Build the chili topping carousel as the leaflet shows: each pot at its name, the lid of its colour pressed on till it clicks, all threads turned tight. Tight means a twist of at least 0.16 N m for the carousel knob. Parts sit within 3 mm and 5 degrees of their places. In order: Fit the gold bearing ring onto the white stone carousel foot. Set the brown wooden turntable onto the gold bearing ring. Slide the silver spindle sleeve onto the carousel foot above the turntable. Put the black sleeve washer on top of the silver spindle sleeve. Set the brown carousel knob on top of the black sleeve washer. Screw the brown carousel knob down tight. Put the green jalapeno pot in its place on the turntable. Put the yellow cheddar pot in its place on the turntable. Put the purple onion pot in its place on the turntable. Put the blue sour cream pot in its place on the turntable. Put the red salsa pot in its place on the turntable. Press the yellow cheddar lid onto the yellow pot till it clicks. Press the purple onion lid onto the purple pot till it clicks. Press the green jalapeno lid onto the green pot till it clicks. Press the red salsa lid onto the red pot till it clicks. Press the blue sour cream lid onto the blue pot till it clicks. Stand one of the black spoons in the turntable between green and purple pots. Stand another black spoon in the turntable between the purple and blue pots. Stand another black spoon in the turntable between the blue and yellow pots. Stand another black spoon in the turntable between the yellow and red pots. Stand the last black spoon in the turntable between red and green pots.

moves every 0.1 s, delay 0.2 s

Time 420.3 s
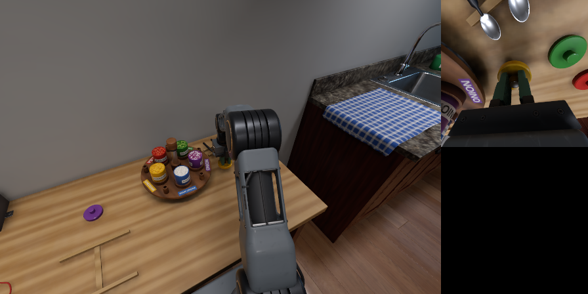C541 R504651402500600500595500531017e515560329

R477455466499507500500
R469458466499506500500
R461466467499506500500
R454475467498507500500
R448484469498507500500
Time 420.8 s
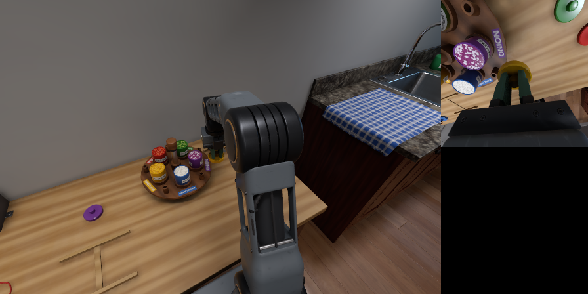C541 R494626385500600501598500520017e514546309

R444491473498506500500
R441496482499507500500
R440500492499507501500
R442503504500507501500
R448504514501506500500
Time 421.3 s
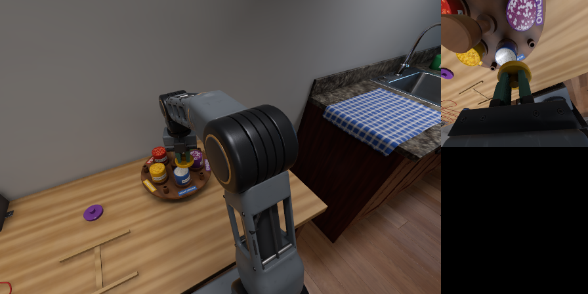C541 R466618370501600499600499508017e507544302

R462505517501504500500
R475504515501503501500
R488502508
R496501503
hold
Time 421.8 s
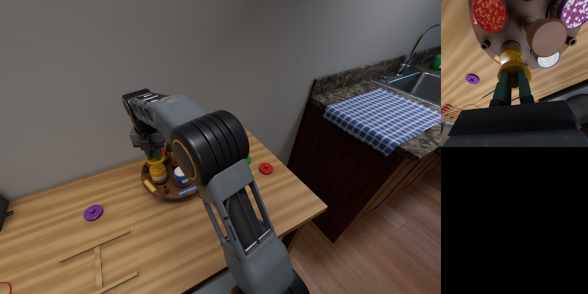C541 R443619376500600500600500498017e495553311

hold
hold
R500510500
R500520499
R500523499
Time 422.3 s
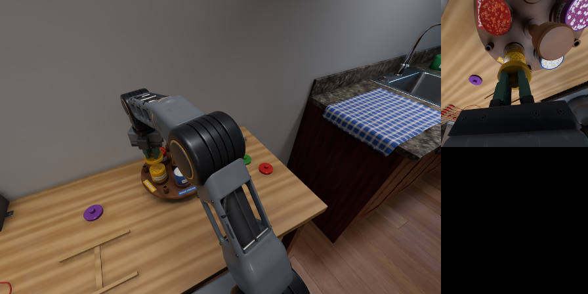C541 R442619377500600500600500498017e494554312

R500520499
R501517499
R501515500
R500513500
R500513500
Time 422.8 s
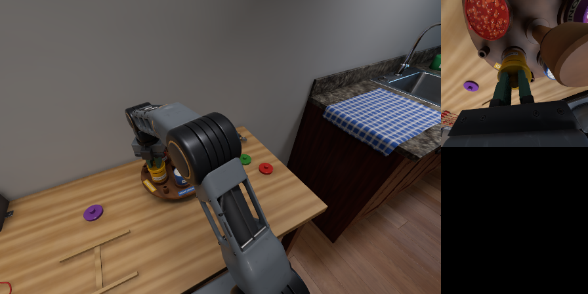C541 R442631376500600500600500498017e493555313

R500513500
R501515500
R501516500
hold
hold
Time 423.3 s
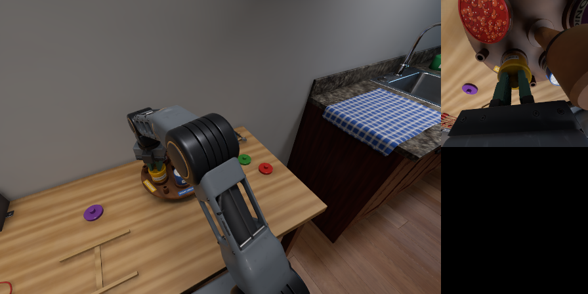C541 R442634377499600501600501498017e492556315

R501508500
R501501500
R501495500
R501490499
R500490499
hold
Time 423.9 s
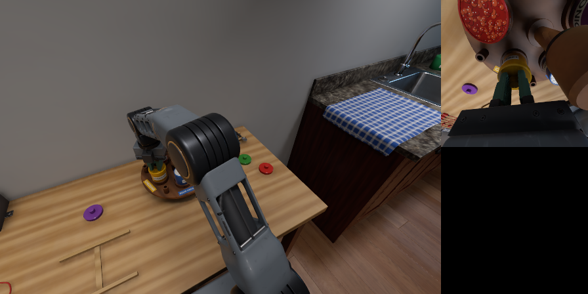C541 R442633376500600500600500498017e492556314

hold
hold
R500503500
R500507500
R500507500
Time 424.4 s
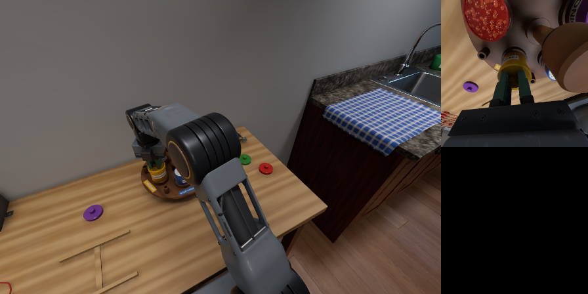C541 R442631376500600500600500498017e492555314

R501505500500500500516
hold
hold
hold
R500501500
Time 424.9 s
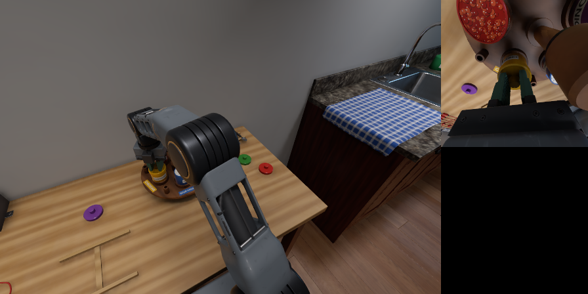C541 R442634376500600500600500498025e492556314

hold
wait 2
R500490500
R497480499
R486479495500499500500
R472487490500498500506
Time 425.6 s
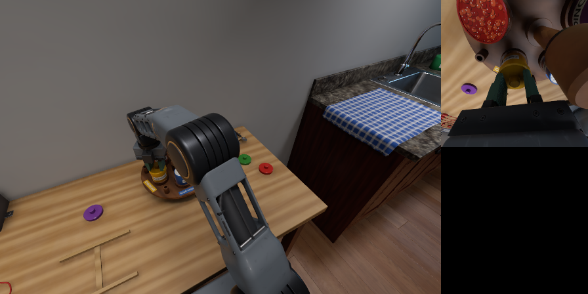C541 R442632376500600500600500498033e492556314

R458499483501497500500
R449509478501496500500
R447518474500495500500
R448524472499495500500
R449527472499495500500
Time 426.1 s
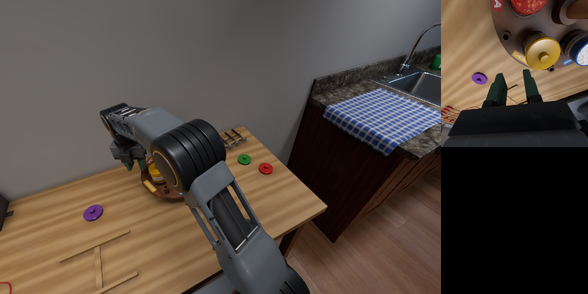C541 R425628369500600501600500502033e484559312

R449527473500495501500
R451526474500495501500
R456523476500496501500
R466519482500497500500
R477513488500498500500
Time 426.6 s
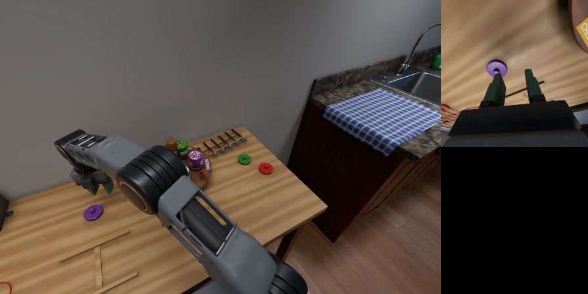C541 R398641355500600500599500512039e467574311

R489506495
hold
R500500500
hold
R500502500
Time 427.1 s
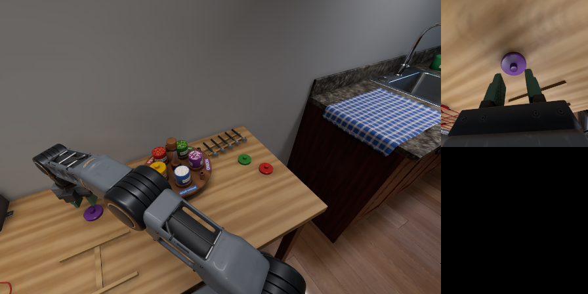C541 R387647349501600500599499515039e460584309

R500508499
R499515498
R499520498
R500522498
R501520499
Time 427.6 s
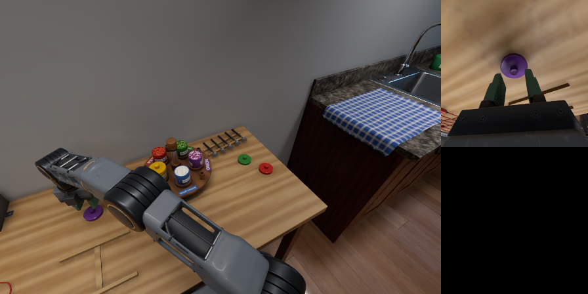C541 R387652348500600500599500515039e460585309

R500517500
R500510500
hold
hold
R501499500500500500470
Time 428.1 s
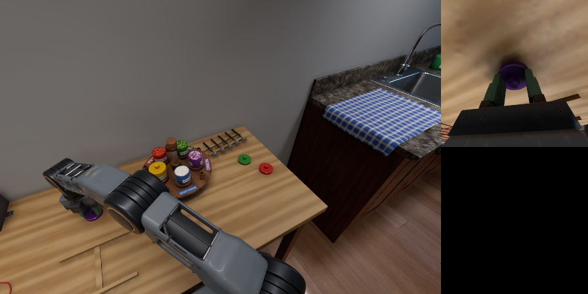C541 R387660348500600500599500515039e459588310

hold
hold
hold
hold
hold
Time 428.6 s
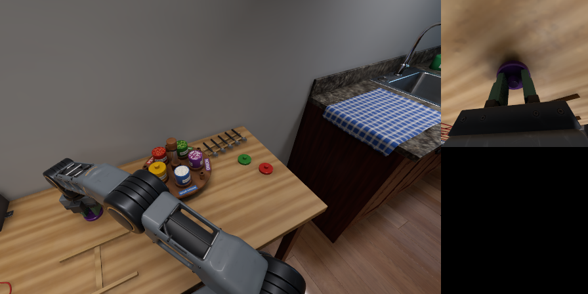C541 R387660348500600500599500515023e459587310

hold
hold
R500490500
R502479501
R514471502
R528469503499500500500
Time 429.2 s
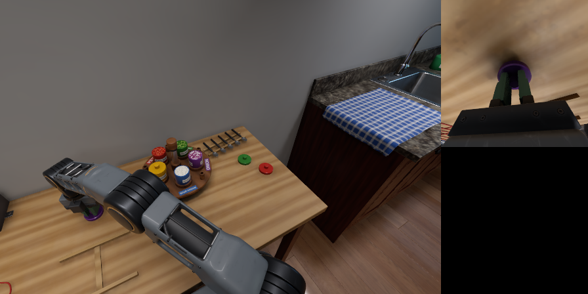C541 R387658348500600500599499515016e459587310

R541467505
R549467506
R552467506
R553466506
R552467507499499499500
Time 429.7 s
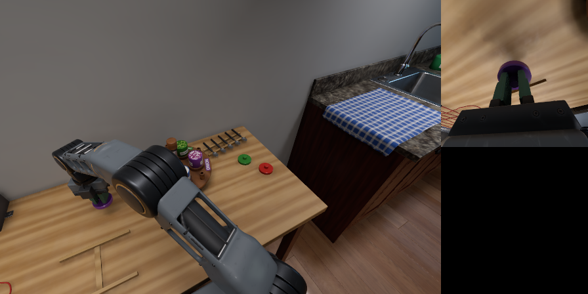C541 R403642350500600500599500515016e472567308

R552468508
R554471510
R555475513
R556480517
R556485521
